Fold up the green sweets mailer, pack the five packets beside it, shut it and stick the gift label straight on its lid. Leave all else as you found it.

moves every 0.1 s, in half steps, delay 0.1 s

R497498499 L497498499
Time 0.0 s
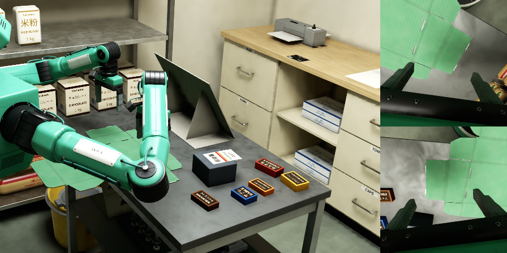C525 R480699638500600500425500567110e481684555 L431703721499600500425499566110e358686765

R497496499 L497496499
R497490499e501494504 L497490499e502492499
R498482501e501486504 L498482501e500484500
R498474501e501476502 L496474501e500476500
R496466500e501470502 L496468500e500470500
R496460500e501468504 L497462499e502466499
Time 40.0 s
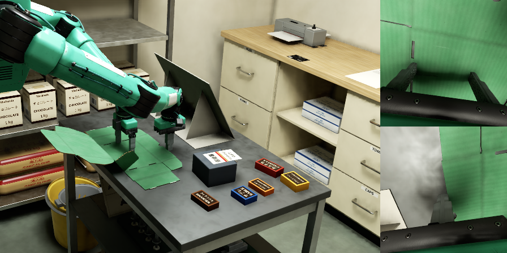C525 R493731690501600500416501446000e470645605 L451732690500600500555500417100e386630739

R486466491
R480462488
R475462484
R471468481500500504500
R469482480508500510500
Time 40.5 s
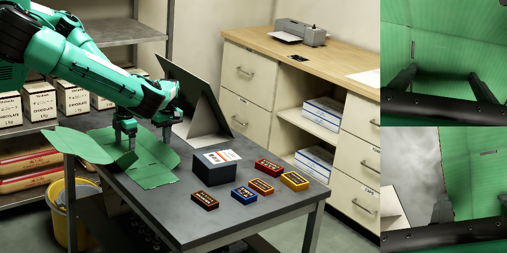C525 R490723688502600501416502446000e474643600 L451732690500600500555500416100e386630739

R463494476519500516500
R453500467525498520500
R444504460525498520500
R450508466523500521500
R458508475522500519500
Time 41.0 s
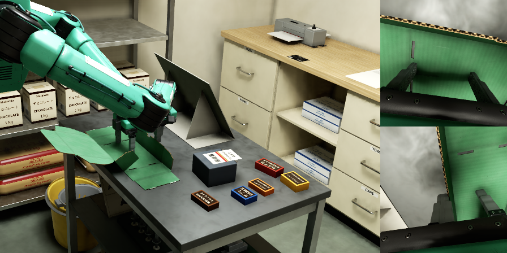C525 R481719682491598517416501446000e477647582 L451732690500600500555500416100e386630739

R466510483521500515500
R469512486518500512500
R476514488513500510500
R480516488507498508500
R486514492504498505500
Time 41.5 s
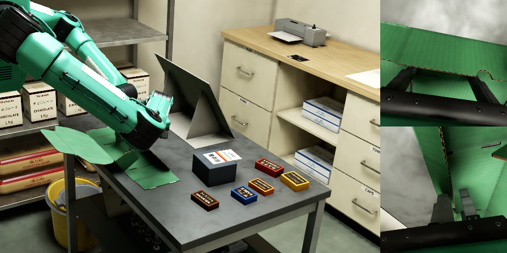C525 R473722677479592534416501446000e475653568 L451732690500600500555500416100e386630739

R489512494
R490516495
R490520495
R492524495
R492526495
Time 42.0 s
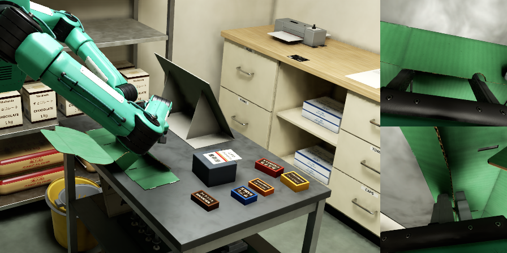C525 R471724676477590536416501446000e474654566 L451732690500600500555500416100e386630739

R492524497
hold
hold
hold
hold
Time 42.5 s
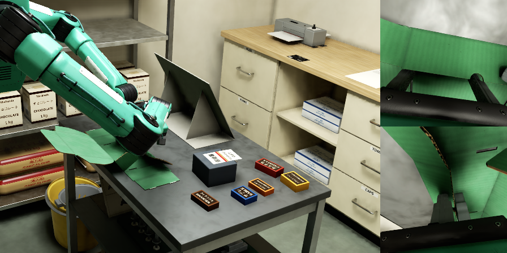C525 R471725675477590536416500446000e473654566 L451732690500600500555500416100e386630739

hold
hold
hold
hold
hold
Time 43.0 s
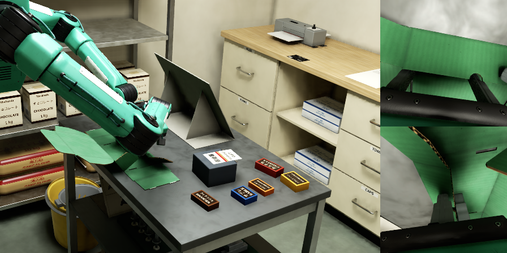C525 R470725675477590536416500446000e473655566 L451732690500600500555500416100e386631739

hold
hold
hold
hold
hold
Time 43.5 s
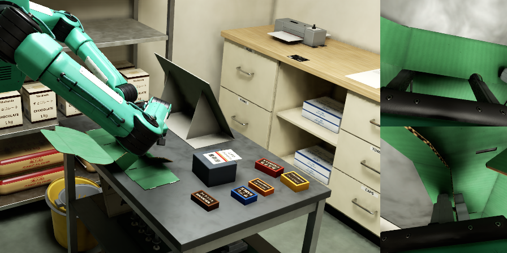C525 R470725675477590536416500446000e473655566 L451732690500600500555500416100e386630739

hold
hold
hold
hold
hold
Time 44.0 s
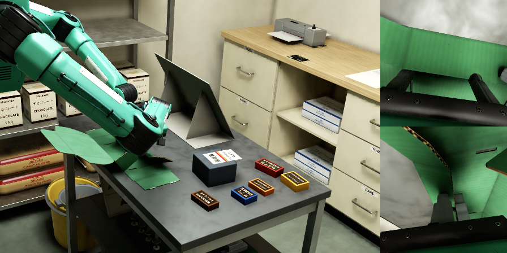C525 R470725675477590536416500445000e473655566 L451732690500600500555500416100e386630739

hold
hold
hold
hold
hold
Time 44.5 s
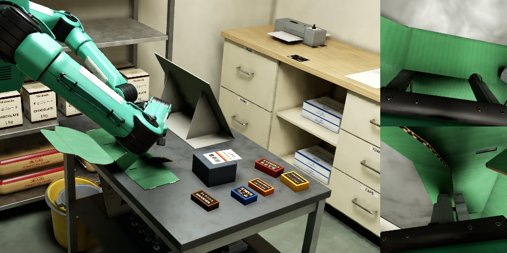C525 R470725675477590536416500445000e473655566 L451732690500600500555500416100e386630739

hold
hold
hold
hold
hold
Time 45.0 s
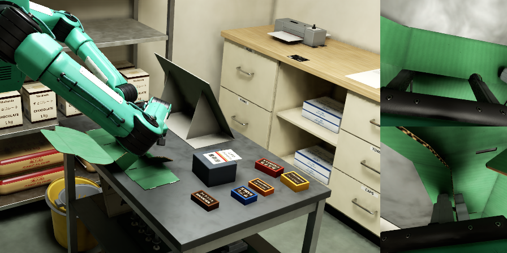C525 R470725675477590536416500445000e473655566 L451732690500600500555500416100e386630739

hold
hold
hold
hold
hold
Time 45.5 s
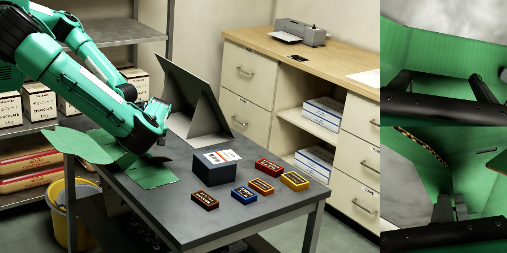C525 R470725675477590536416500445000e473655566 L451732690500600500555500416100e386630739

hold
hold
hold
hold
hold
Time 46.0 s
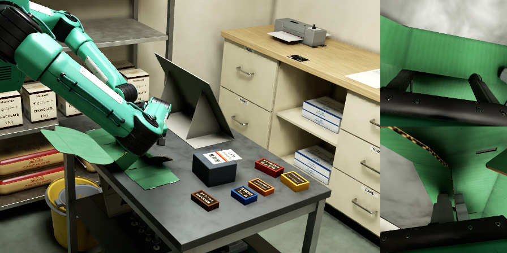C525 R470725675477590536416500445000e473655566 L451732690500600500555500416100e386630739

hold
hold
hold
hold
hold
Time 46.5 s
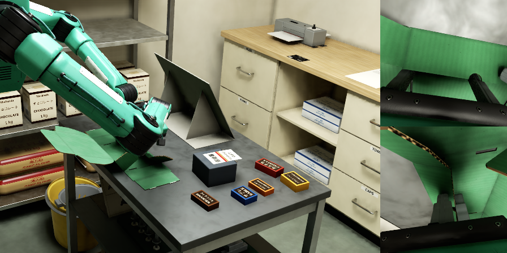C525 R470725675477590536416500445000e473655566 L451732690500600500555500416100e386630739

R516492502494500496500
R536472503488500492500
R555452504486500491500
R560442500485498489500
R562440489488488485500
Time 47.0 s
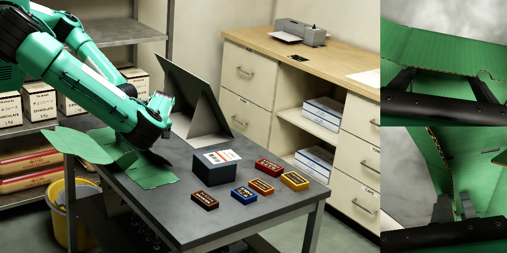C525 R476720676480593530416500445000e476651569 L451732690500600500555500416100e386630739

R558448473494472483500
R544464453500452483500
R529478437506434483500e521464449
R518486431511426483500
R518486429511426483500
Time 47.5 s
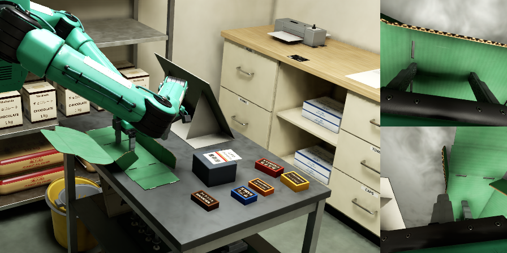C525 R489709667486597522438509422000e483640565 L451732690500600500555500416100e386630739

R517488427509426484500
R517488433509430486500
R510492460507456491500
R503496486
R498500501500496500500
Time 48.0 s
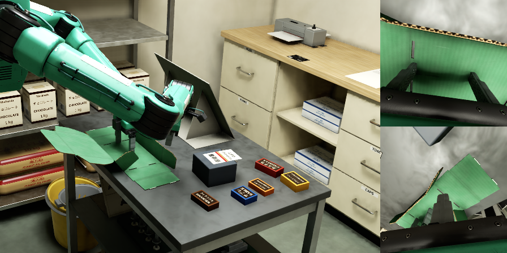C525 R493705650486597522493521403000e485634549 L451732690500600500555500416100e386630739

hold
hold
hold
hold
R530518516502514506500
R557538531505526513500
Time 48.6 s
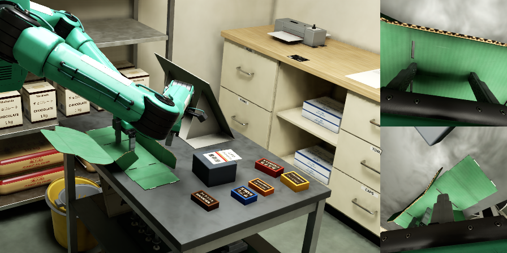C525 R493706650486596522494522403000e485634549 L451732690500600500555500416100e386630739

R557554536506528515500
R536562538506520510500
R507570536503512503500
R485570527502504499500
R465546503503492497500
